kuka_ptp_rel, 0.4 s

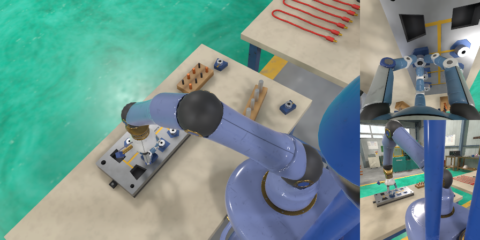R joints -39 40 -27 102 26 42 39, 510 155 919, 2 1 -100, 76 -64 1, 18, tips 0 -16 144, 14 9 144, -15 9 145. Torso joints 586. Base. Camera -5 428 1965, 41 -36 -84, -76 -64 -10

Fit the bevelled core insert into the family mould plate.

PTP_REL {A1 0.62, A2 1.15, A3 0.81, A4 0.29, A5 0.68, A6 -1.50, A7 -0.60}
GRIP(21.2)
